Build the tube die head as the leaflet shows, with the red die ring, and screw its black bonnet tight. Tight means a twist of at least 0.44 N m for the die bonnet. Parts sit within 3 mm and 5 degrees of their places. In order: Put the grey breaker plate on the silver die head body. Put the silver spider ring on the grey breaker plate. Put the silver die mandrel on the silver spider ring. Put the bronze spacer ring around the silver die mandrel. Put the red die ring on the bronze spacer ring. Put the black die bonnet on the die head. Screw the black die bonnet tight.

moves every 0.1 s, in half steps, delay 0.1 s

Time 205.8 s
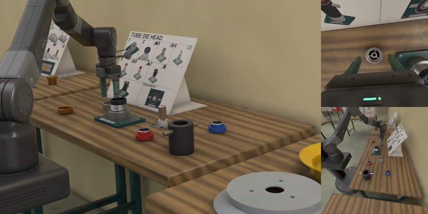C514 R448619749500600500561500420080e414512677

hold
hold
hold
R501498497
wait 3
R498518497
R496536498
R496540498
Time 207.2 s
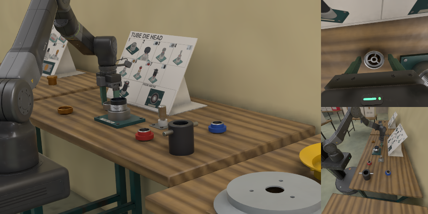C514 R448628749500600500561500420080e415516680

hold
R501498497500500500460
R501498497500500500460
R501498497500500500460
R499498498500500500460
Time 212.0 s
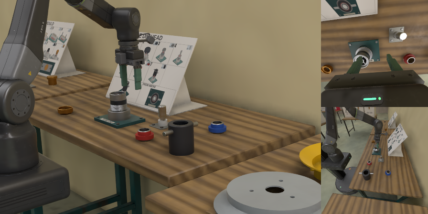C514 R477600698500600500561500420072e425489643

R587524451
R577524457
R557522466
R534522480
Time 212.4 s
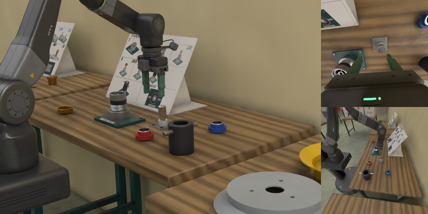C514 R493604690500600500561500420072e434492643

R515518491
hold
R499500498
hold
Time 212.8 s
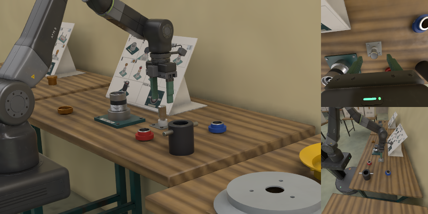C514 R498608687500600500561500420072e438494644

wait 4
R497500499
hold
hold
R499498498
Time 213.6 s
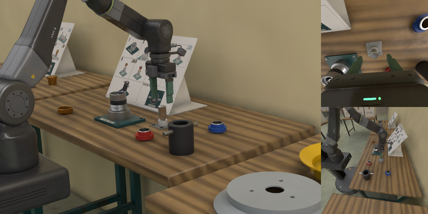C514 R498608687500600500561500420072e437494644

R499502498500500500480
R499522498
R496542498
R496544498
R499534498
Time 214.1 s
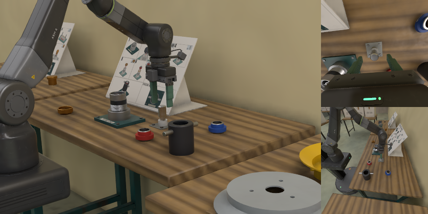C514 R498614687500600500561500420054e440497646

R499518498
hold
R499498498
hold
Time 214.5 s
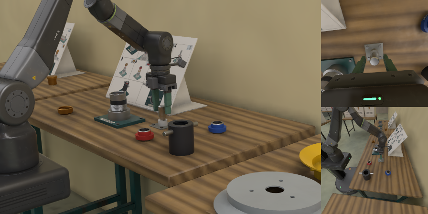C514 R498618687500600500561500420052e441498647

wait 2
R499498498500500500460
R499498498500500500460
R499498498500500500460
hold
R499498498500500500465
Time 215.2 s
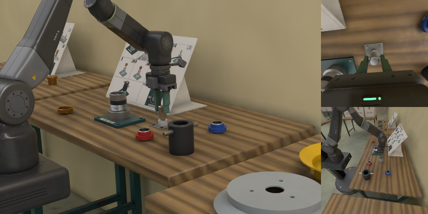C514 R498618687500600500561500420027e441498647

hold
R499484498
R497456499
R485434506502500499500
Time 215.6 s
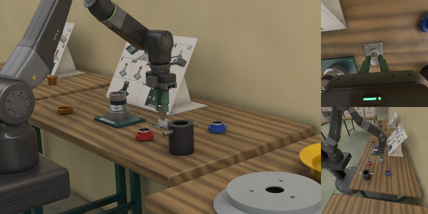C514 R498614687500600500561500420026e439496646

R462426518
R443430529
R433438535
R429446537
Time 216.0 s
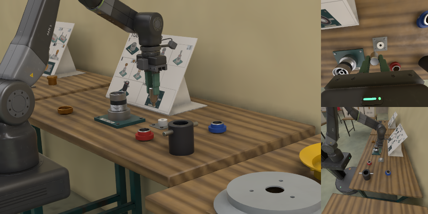C514 R489601692501600500561500420026e432491642

R425448538
R423452539
R421456540
R426466539
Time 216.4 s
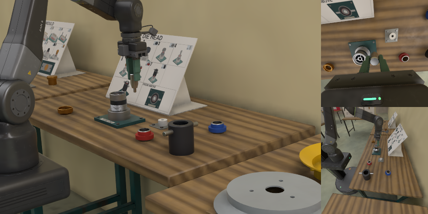C514 R473591700501600500561499420026e421486640

R431480536
R448498526
R470514513
R489518502
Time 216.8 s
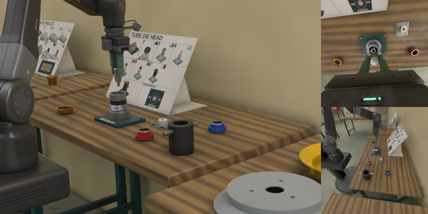C514 R460588708501600500561499420026e414484641

hold
R499500498
hold
hold
R501508497
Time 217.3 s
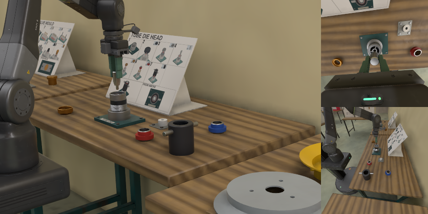C514 R459591708500600500561500420026e414485642

R501518497
R498520497
R498516497
R499516498
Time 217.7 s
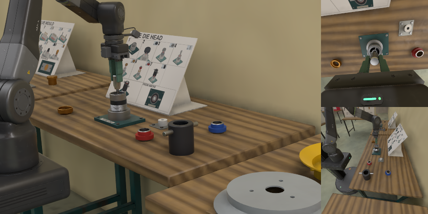C514 R459595708500600500561500420026e414486643

R501516497
R501516497
R498514497
R499508498
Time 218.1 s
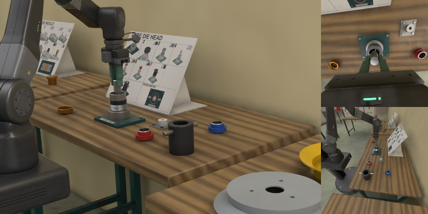C514 R459599708500600500561500420026e415487645

R499502498
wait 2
R501502497500500500540
R501502497500500500540
R501502497500500500540
R499502498500500500540
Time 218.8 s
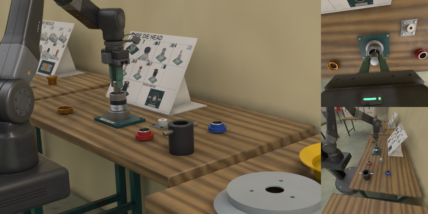C514 R459599708500600500561500420026e416487646

R499500498500500500540
R499498498502500499526
hold
R500498496
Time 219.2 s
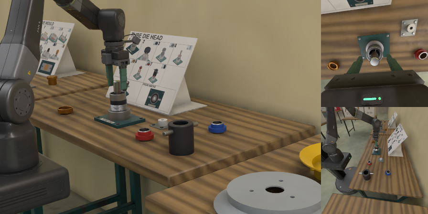C514 R459600708500600500561500420080e415487646

hold
hold
R497486499
R496462500
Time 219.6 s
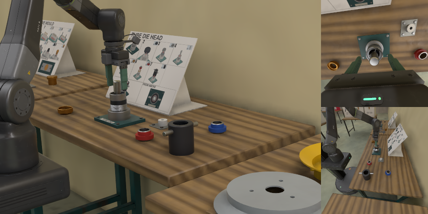C514 R459599708500600500561500420080e415487646

R478450510
R450456529
R429476544
R418496551
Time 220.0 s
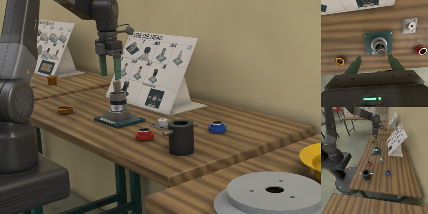C514 R452591712501600500561500420080e412485643

R417512552
R417522552
R418526551501500502500
R418528551
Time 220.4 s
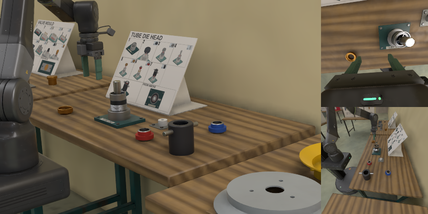C514 R434594724501600500561499420080e405487649

R420530550
R421536547
R426544544
R430554543
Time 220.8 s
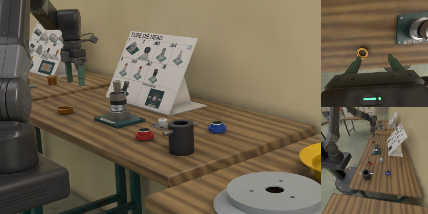C514 R417602735500600500561500420080e398493658

R444562535
R460566523
R477560511
R489546504
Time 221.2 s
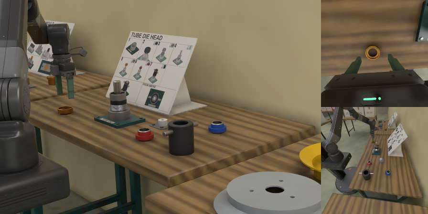C514 R406617743500600500561500420080e392502670

R497526499
R501508497
R501500497
hold
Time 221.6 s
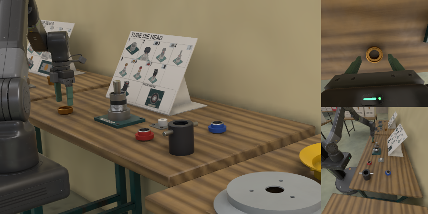C514 R405621743500600500561500420080e392504671

hold
R499516498
R499534498
R501536497
R501524497
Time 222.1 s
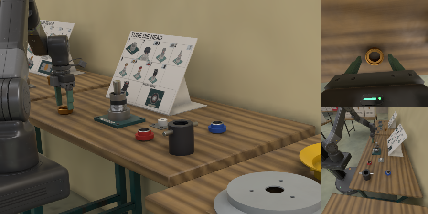C514 R405626743500600500561500420080e392507674

R501512497
hold
hold
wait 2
R499498498500500500460
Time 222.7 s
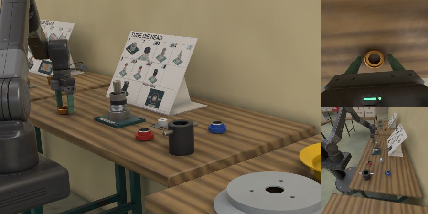C514 R405628743500600500561500420080e392507675

R499498498500500500460
R499498498500500500460
R501498497500500500460
R501498497500500500490
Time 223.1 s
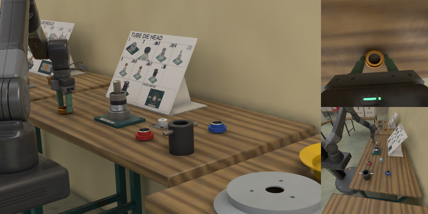C514 R405628743500600500561500420057e391507675

R501498497500500500490
R506488494500500500490
R518468487
R536448474
R557436459
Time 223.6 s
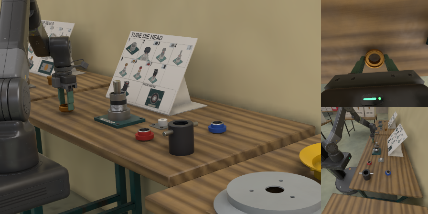C514 R409622740500600500561500420057e394504671

R573430450
R579430449
R576432448
R576434448
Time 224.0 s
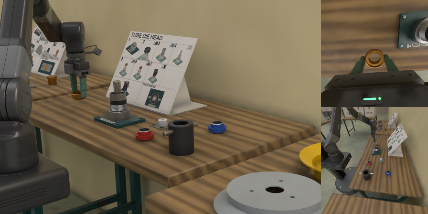C514 R424610731500600500561500420057e400496662

R576434448
R578434447
R578434447
R578436447
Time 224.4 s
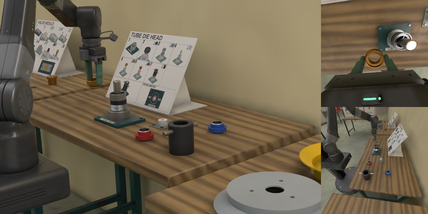C514 R440596720500600500561500420057e406488650

R577444450
R574458452
R558480461
R532504476
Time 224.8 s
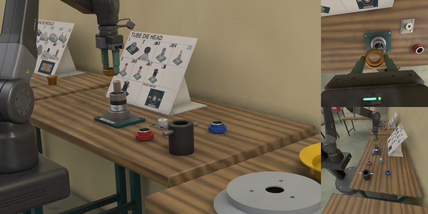C514 R457586710500600500561500420057e412484641

R512516488
hold
R501500497
hold
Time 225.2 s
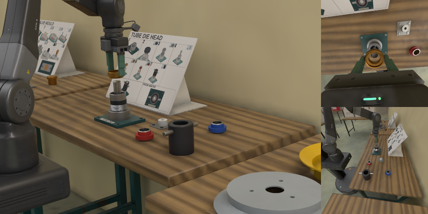C514 R459588708500600500561500420057e414485641

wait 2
R498510497
R498524497
R499538498
R499544498
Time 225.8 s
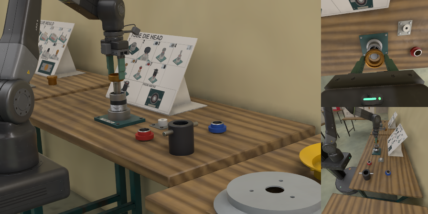C514 R459592708500600500561500420057e414485642

R499546498
R499538498
R499524498
R498512497
